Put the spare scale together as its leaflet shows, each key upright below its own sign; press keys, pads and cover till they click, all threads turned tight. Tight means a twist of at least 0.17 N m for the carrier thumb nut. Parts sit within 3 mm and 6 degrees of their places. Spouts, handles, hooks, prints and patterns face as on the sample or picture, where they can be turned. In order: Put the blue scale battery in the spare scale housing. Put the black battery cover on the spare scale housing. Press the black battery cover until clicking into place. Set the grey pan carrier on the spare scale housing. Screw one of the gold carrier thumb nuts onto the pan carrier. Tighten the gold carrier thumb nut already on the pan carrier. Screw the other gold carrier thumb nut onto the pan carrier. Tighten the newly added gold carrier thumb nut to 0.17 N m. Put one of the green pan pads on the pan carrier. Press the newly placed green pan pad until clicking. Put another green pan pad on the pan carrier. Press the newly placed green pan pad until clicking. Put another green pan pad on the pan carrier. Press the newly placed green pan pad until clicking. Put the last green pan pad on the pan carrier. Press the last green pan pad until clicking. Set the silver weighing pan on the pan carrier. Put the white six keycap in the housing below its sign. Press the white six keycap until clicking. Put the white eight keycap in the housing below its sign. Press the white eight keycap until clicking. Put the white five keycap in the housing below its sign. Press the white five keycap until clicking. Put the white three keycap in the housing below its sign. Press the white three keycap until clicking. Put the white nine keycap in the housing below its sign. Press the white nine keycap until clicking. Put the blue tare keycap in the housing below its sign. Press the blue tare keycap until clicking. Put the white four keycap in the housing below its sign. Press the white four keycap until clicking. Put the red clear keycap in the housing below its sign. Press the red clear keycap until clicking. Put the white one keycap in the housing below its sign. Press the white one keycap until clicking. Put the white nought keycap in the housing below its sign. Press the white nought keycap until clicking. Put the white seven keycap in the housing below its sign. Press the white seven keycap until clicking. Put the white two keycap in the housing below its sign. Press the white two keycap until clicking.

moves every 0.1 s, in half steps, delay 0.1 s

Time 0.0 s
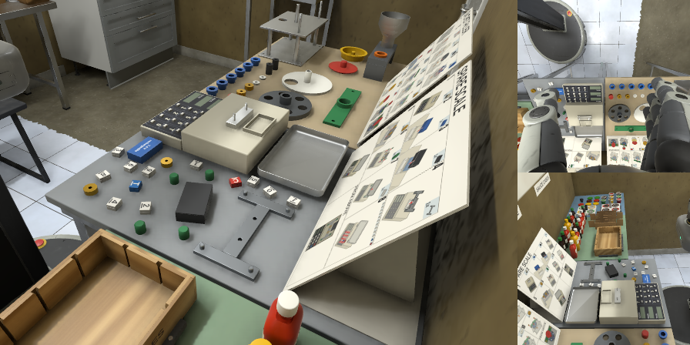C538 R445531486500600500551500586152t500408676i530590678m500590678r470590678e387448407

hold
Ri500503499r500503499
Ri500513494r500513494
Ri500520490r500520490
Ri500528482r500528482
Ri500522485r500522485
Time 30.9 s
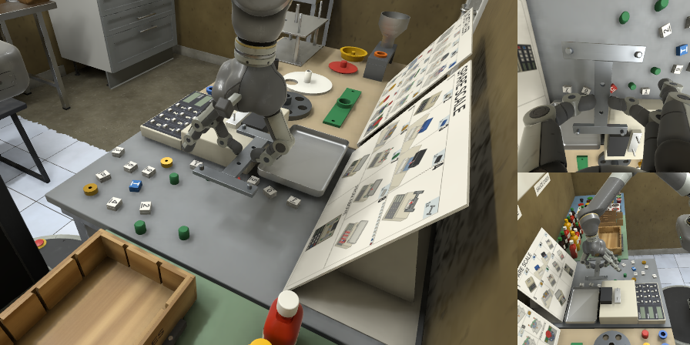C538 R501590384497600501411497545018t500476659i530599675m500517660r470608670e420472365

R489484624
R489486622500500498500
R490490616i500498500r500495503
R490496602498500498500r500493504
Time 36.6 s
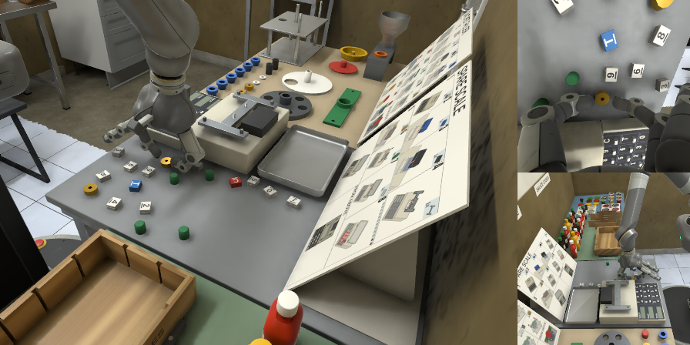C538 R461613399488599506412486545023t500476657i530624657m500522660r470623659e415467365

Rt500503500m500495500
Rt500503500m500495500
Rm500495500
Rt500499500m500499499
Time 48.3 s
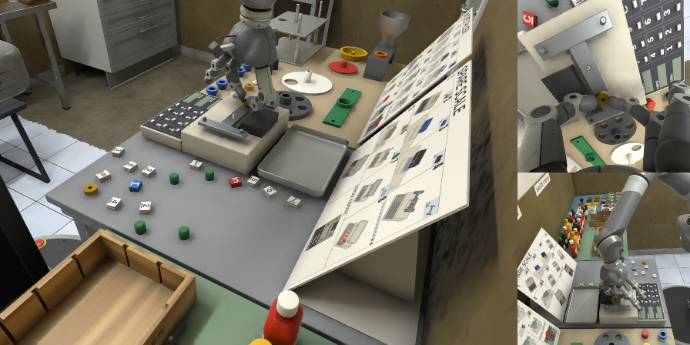C538 R501592432496600509456490589017t500478658i530610668m500518661r470612667e427474389

R500500498500598500500i500500501r500498501
R500500498500598500500
R500500498500598500500
R500500500500598500500i500503497
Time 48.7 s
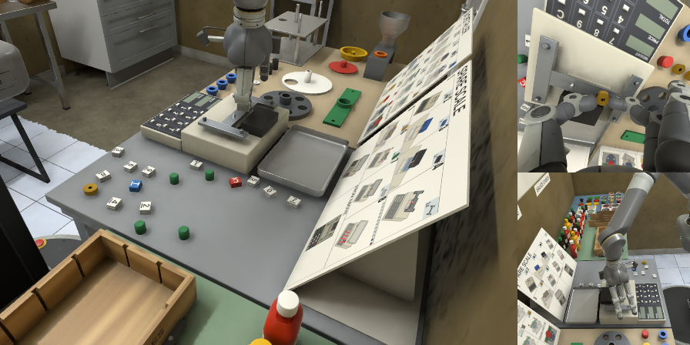C538 R502592432503600509530490595017t500478658i530611668m500518661r470611667e423470395

R498500500500598500500
R498500500500596500500
R498500500500596500500i500506496
R498500500500598500500
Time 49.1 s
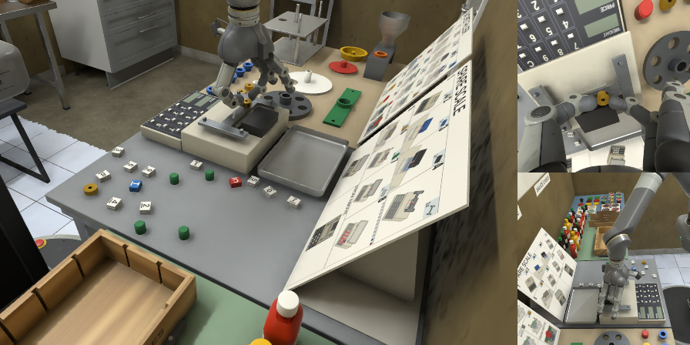C538 R502592432509600505587490549017t500478658i530610669m500518661r470610667e419467403

R498500500500598500500
R498500500500598502500
R498500500500600502500e490508557
R498500500498602500500
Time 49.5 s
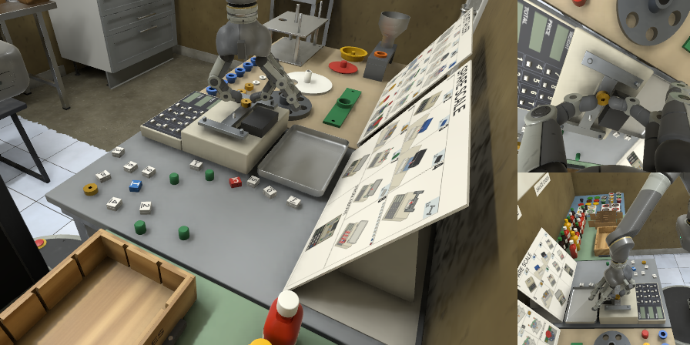C538 R502592432509600498597491475017t500478658i530614666m500518661r470610667e416468414

R498500500498604500500
R500500500500606500500
R500500500500610500500
R500500500498612500500
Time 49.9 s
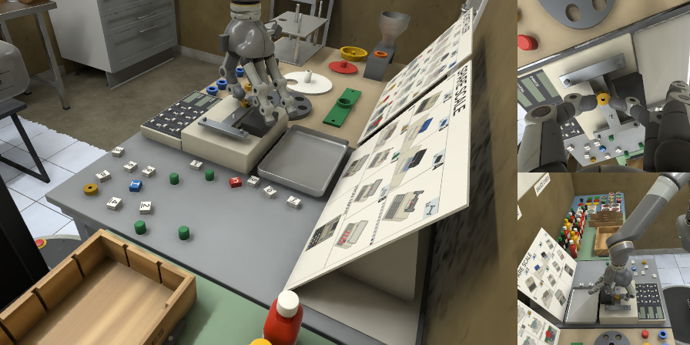C538 R502593431504600492547491412017t500478658i530615666m500518661r470610667e415472425

R500500500498612500500
R500500500500610500500
R500500500500612500500
R500500500498612500500
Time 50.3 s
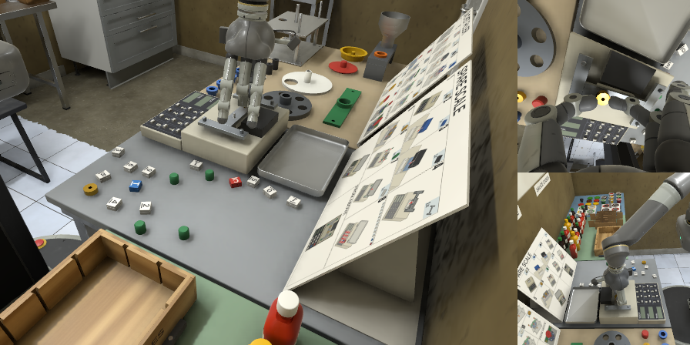C538 R501593431496600492464491407017t500478658i530615666m500518661r470610667e417478433

R500500500498612500500
R500500500500612500500
R500500498500610500500
R500500498500612500500i500501499m500497499
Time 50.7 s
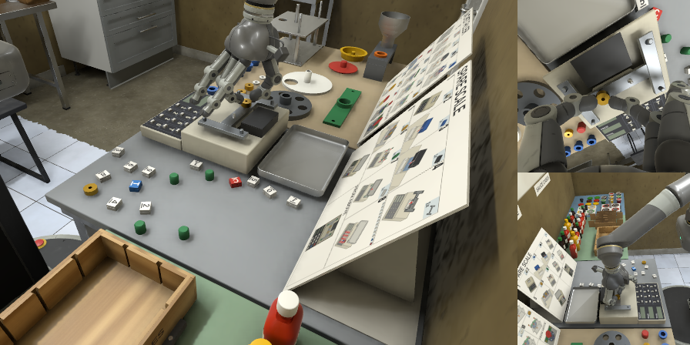C538 R501593432491600497406490467017t500478658i530615666m500518661r470610667e418484439

R500500498498612500500t500501500m500499500
R500500500498600500500t500499500i500501500m500501500
R500502500500558500500t500497500m500502500
R500500500500518500500t500496500m500503500
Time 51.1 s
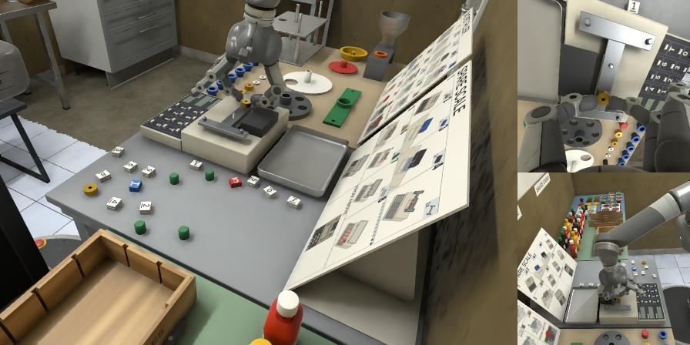C538 R501593432491600503407490535018t500477658i530613666m500519661r470610667e417487444

Rt500498500i500505496m500504499r500505497
Ri500507494r500509493
R498500500500488500500i500508494r500511492
R498500498500446500500i500506495r500509493
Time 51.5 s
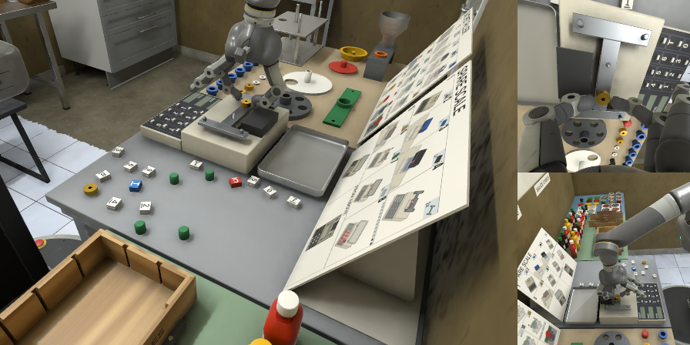C538 R501593432491600503406490532024t500475658i530620661m500522660r470618662e417487444

R498500498500406500500i500504496r500506495
R500500500502388500500i500502498
R500500500500388500500r500502498
R500498500500388500500
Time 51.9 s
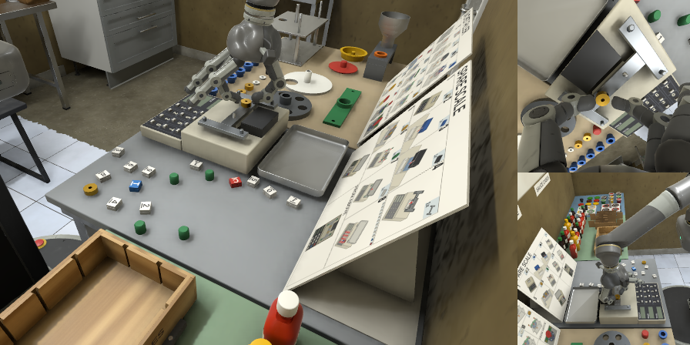C538 R501593431491600496411490456024t500475658i530624657m500523660r470624657e417483438

R498500502500386500500
R500500500500388500500
R500498500500388500500
R498498500500388500500
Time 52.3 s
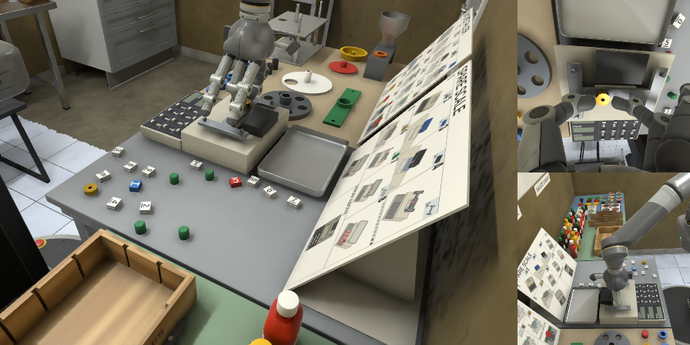C538 R501593431498600491477490403024t500475658i530624657m500523660r470624657e416477432

R498498500500388500500
R500500500500388500500
R500500500502390500500
R498500500502392500500
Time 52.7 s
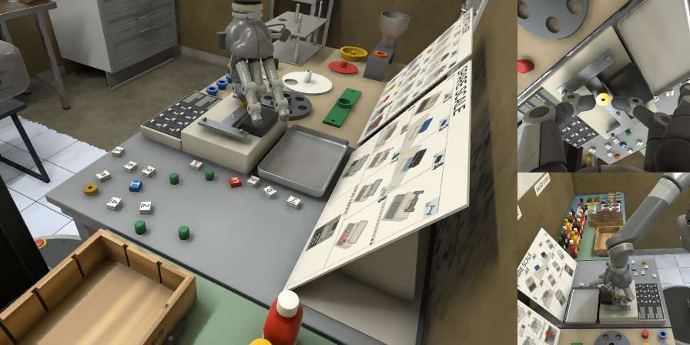C538 R502593432505600492559491420024t500475658i530624657m500523660r470624657e416471423

R500498498500394500500
R500500498500396500500
R500500500500398500500
R498500498500400500500
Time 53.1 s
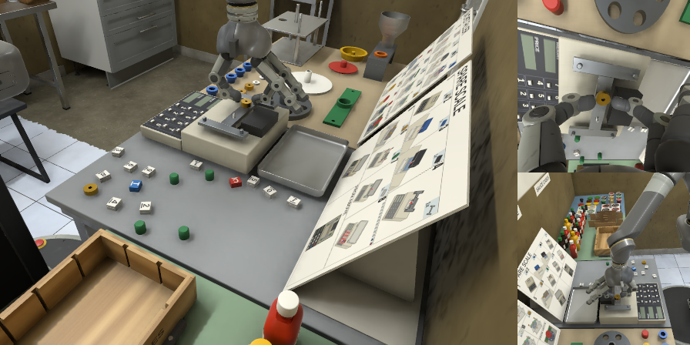C538 R502593432510600498599490488024t500475658i530624657m500523660r470624657e417468412

R498498500502402500500e510496455
R500500500502402502500
R500500500500402502500
R500500498500402500500
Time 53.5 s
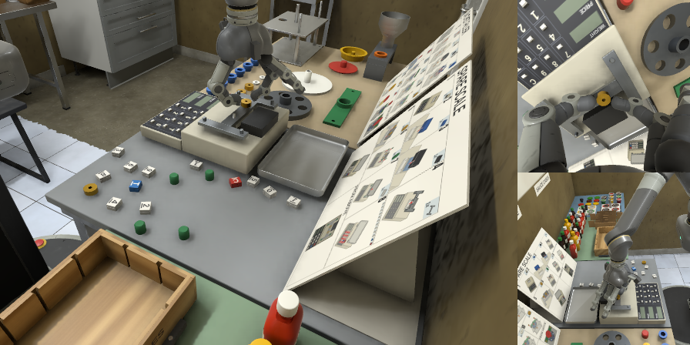C538 R501593432507600505580491559024t500475658i530624657m500523660r470624657e419468403

R500500498502402500500
R500500498502404500500
R500502500502404500500
R500500500500402500500
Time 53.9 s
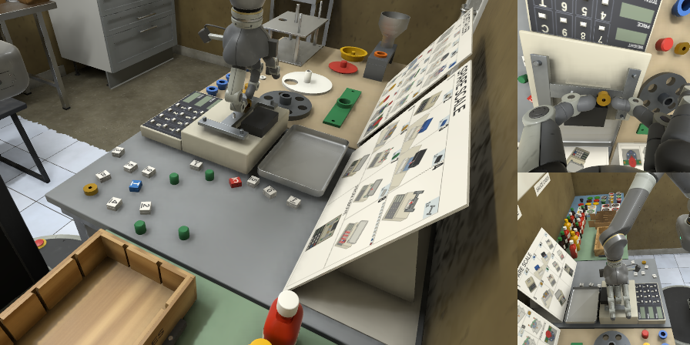C538 R501593432502600510518490598024t500475658i530624657m500523660r470624657e423471393

R500500500500402500500
R500500500500402500500
R500500498500402500500
R502500500500402500500
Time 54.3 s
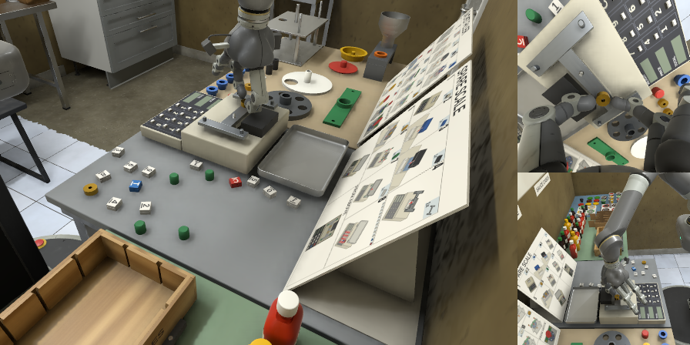C538 R501593432495600508445491583024t500475658i530624657m500523660r470624657e428475387

R500500500500398502500t500505500m500495500
R500500500500398500500
R500500500500404500500m500495500
R498500502500438500500t500504500m500495500
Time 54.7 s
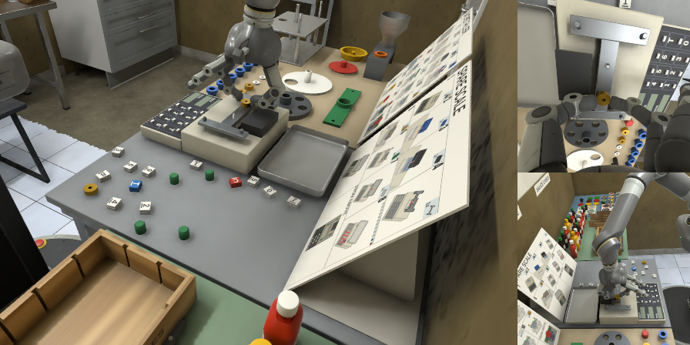C538 R501593431491600502403491522017t500478658i530624657m500519661r470624657e431480385

R499500504500478500500t500500499m500498499r500500501
Rt500501499i500495504m500497498r500496504
R498502502500500500500i500493506r500494505
Rt500502499i500493506m500496498r500493506
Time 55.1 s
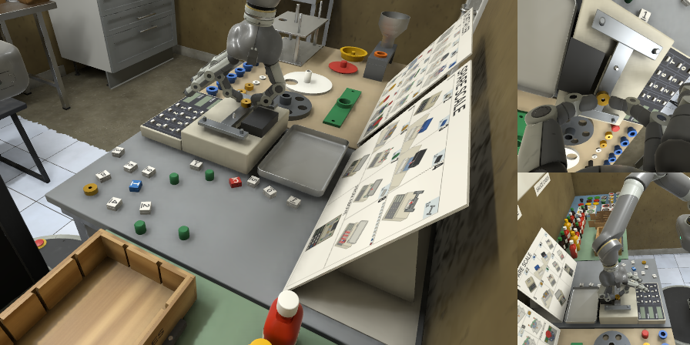C538 R501593431491600501401491511017t500478658i530621660m500518660r470622660e432480385

R500500500500506500500i500493505r500493505
R500500500500540500500i500493505r500493505
R500500500500580500500
R498500502500600500500i500496503r500496503
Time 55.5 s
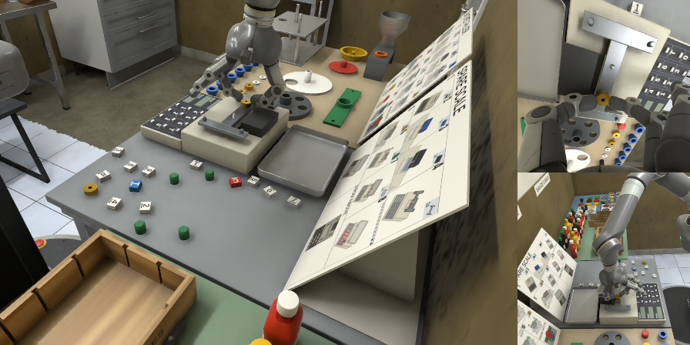C538 R501593432492600504409491541017t500478658i530613666m500518660r470614666e431479385

R498500500500602500500
R500500500500600502500
R500500500500600502500
R500500500500598500500
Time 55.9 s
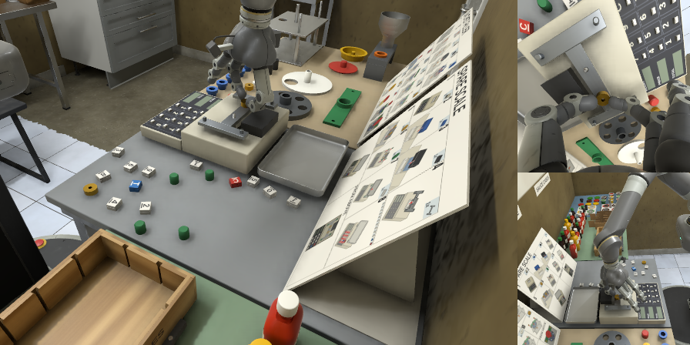C538 R501593432496600509464490593017t500478658i530611668m500518660r470611667e427475388

R498500500500596498500
R500500500500598500500
R500502500500598500500
R500502500500598500500
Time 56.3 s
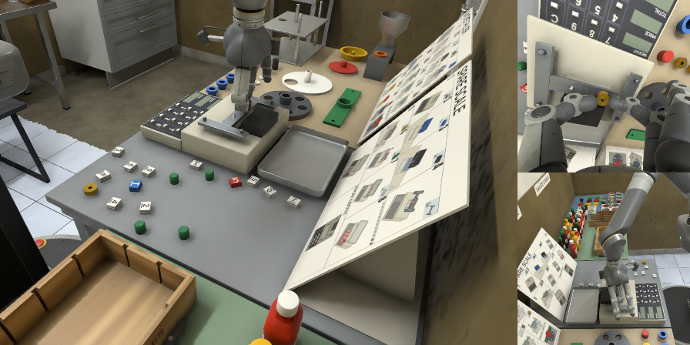C538 R502593432504600509537490592017t500478658i530610668m500518660r470611667e423470394

R498500500500598500500
R498500500500596500500
R498502500500596500500
R498502498500598500500
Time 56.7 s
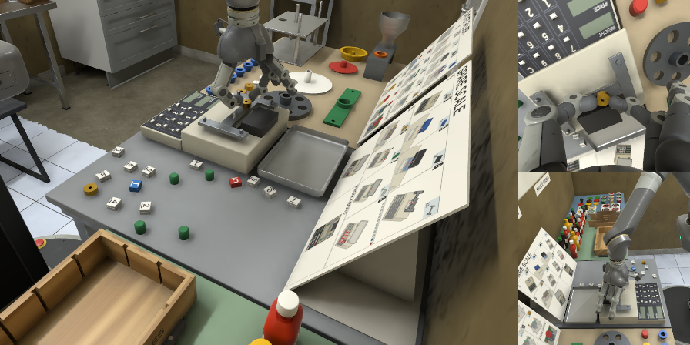C538 R502593432509600504590490542017t500478658i530610668m500519661r470611667e419467403

R500500498500598500500
R500500500498598502500
R498502500498600500500
R498500500500604500500
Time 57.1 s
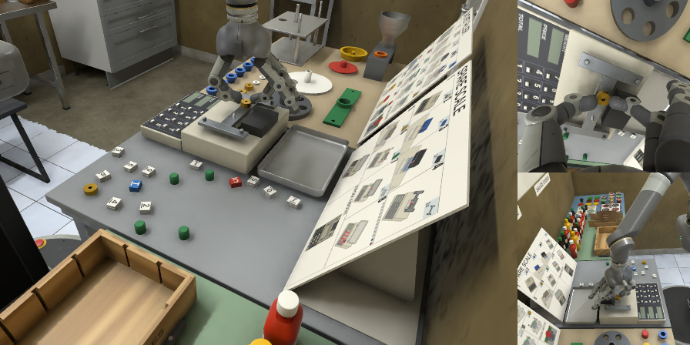C538 R502593432509600497594491467017t500478658i530610668m500519661r470611667e416468414

R500500500500606500500
R500502500500608500500r500499501
R500502500498610500500
R500502500498610500500
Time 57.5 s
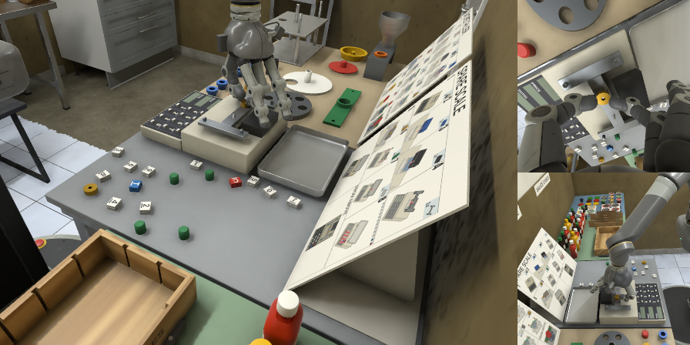C538 R501593431503600491539491408017t500478658i530610668m500518661r470611668e416472424

R502502500498612500500
R502502500500612500500
R500502498500612500500
R500500500500612500500
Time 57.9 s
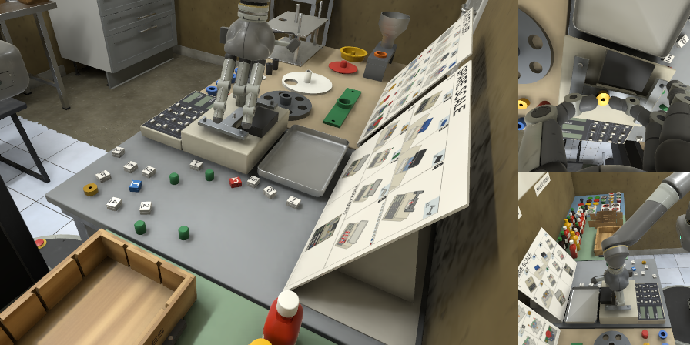C538 R501593431495600492455491411016t500478658i530610668m500517660r470610668e417478432

R500500500500612500500r500500499
R500500500500610500500
R500500498500610500500
R500500498498612500500t500501500m500499500r500501500
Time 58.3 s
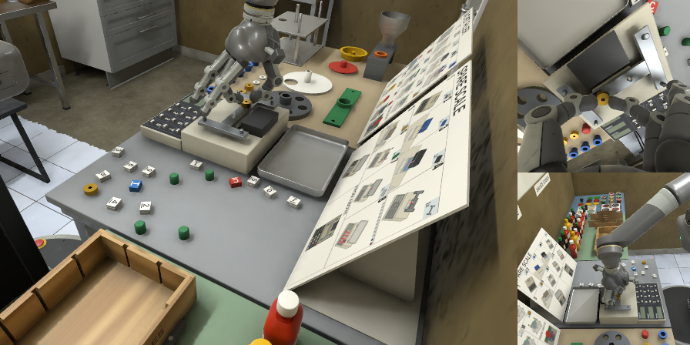C538 R501593432491600498403491476016t500478658i530610668m500517660r470610668e418483437

R500500498498610500500t500499500m500501500r500500501
R498500500500578500500t500498500m500502500
R498500500502532500500t500496500m500503500r500499501
hold
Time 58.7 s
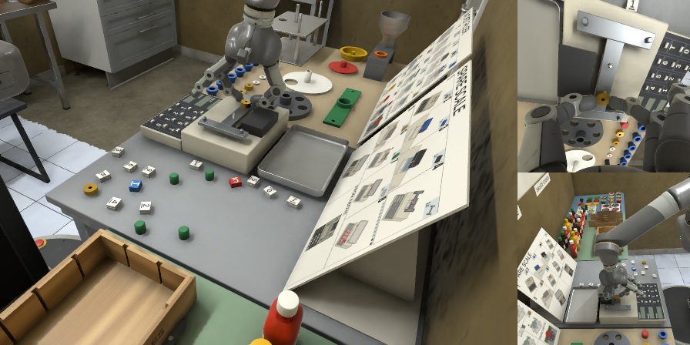C538 R501593432491600503406490533019t500477658i530610668m500519660r470610668e417485441

R500502498t500498500i500502499m500503500r500502499
Rt500501500i500508495r500508494
Rt500501500i500510492r500510492
R500498500500484500500i500510492r500509492
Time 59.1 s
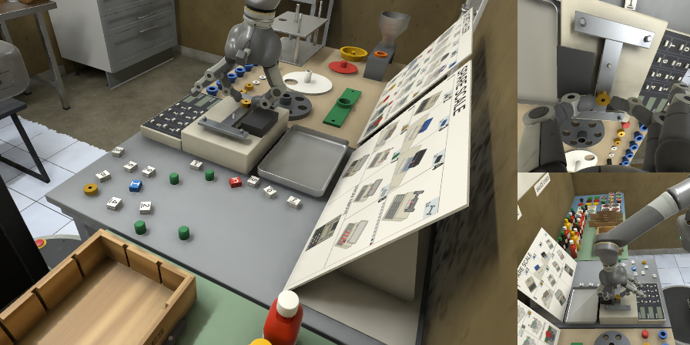C538 R501593432491600504406490532023t500476658i530617664m500522661r470615665e418485441

R500498500500442500500i500507494r500509492
R500500500500404500500r500508493
R500500500500390500500i500502498
R498498500500388500500r500506495
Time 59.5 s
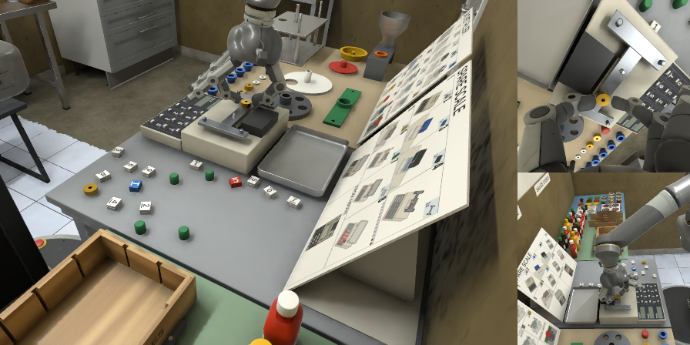C538 R501593432491600498405490471023t500476658i530623658m500522661r470620661e418483437

R498498500500388500500i500501499r500503497
R500500500500388500500r500505496
R500500500500388500500
R500500500500388500500
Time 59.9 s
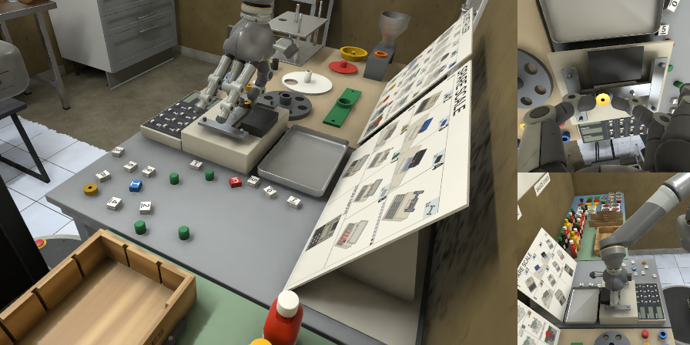C538 R501593431496600491461490408023t500476658i530624657m500522661r470622660e418477431

R498498500500388500500
R498498500500388500500
R500500500500388500500
R500500498502390500500
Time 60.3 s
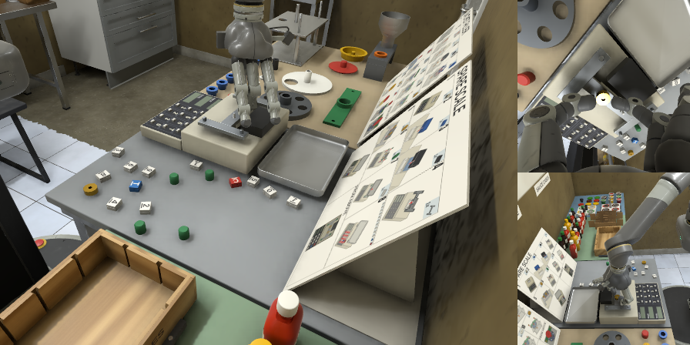C538 R501593432504599491545490411023t500476658i530624657m500522661r470623658e416472424

R500500498502392500500
R498498498500394500500
R498498500500396500500
R500500500502400500500
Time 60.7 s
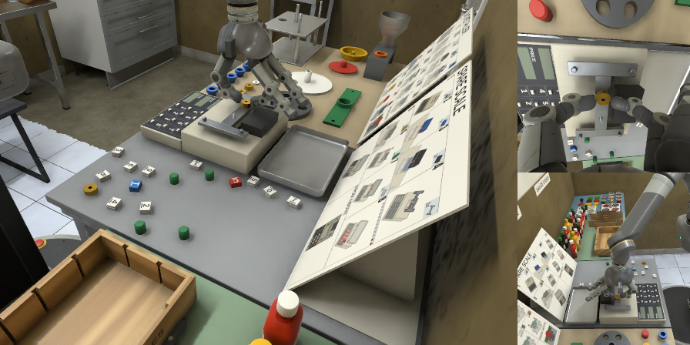C538 R501593432509600497596490473023t500476658i530624657m500522661r470623658e417468413

R500500500502402500500
R500500498500402500500e510498457
R500500500500402500500
R498500500502404502500
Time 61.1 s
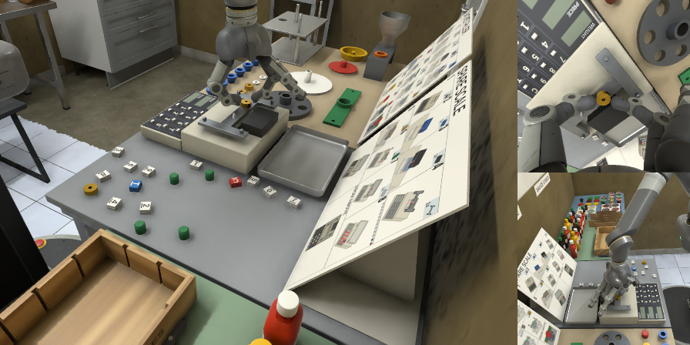C538 R501593432509600504588490547023t500476658i530624657m500522661r470623658e419467403

R500500498502404502500
R500500498500404500500
R500500500500402500500
R500500500500402500500
